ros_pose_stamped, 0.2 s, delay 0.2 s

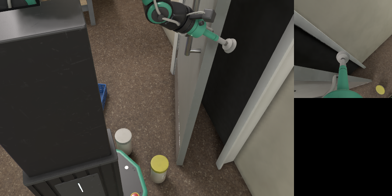R -13 -526 1136, -12 -81 -57, -74 45 -49, 40. Camera -516 -104 1684, 57 -19 -80, -30 -95 2
pose: {position: {x: -0.0127, y: -0.5263, z: 1.1357}, orientation: {x: 0.340, y: -0.819, z: 0.398, w: 0.236}}
gripper: {position: 0.0400}

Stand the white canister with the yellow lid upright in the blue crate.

pose: {position: {x: -0.0126, y: -0.5268, z: 1.0929}, orientation: {x: 0.340, y: -0.819, z: 0.399, w: 0.236}}
